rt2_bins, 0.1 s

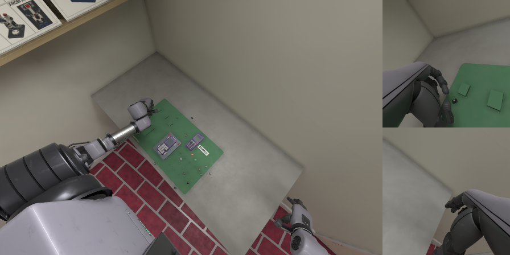R 428 -319 131, 0 0 -100, 100 0 0, 96, tips 15 -12 123, 26 105 124, 5 106 125, -16 106 122, -40 102 103. L 354 540 55, 4 -3 -100, -62 -78 0, 4, tips 15 -33 109, 22 -60 109, 5 -44 74, -11 -40 66, -27 -38 59. Base. Head 45 68. Camera 201 40 889, 27 27 -92, 70 -71 0

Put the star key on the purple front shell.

0 128 128 128 128 128 128 0 128 128 128 128 128 128 128 128 128 128 128 128 128 128 128 130 130 124 128 126 131 245 128 128 128 128 128 128 128 128 128 128 128 128 128 128 128 128 128 128 128 128
